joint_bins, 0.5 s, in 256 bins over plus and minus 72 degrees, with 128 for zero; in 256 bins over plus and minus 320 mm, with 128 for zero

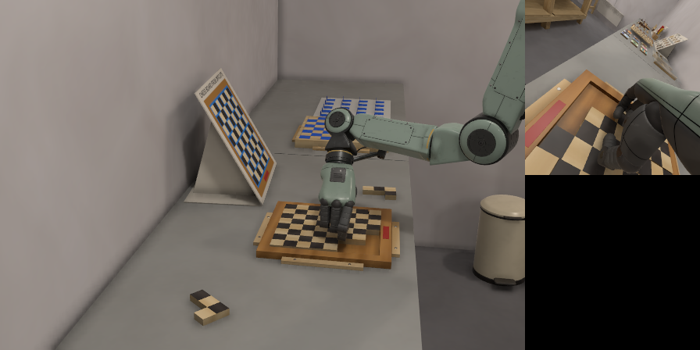R joints -6 9 82 37 -106 -108, 440 149 21, -2 3 -100, -49 87 3, 19, tips 23 30 129, 23 83 131, 8 53 86, -14 48 78. Torso joints 826. Base. Camera -308 1290 660, 62 -71 -34, -76 -66 0

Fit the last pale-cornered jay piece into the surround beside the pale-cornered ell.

129 128 132 129 125 130 42 128 128 128 128 128 128 128 128 128 128 128 128 128 128 128 128
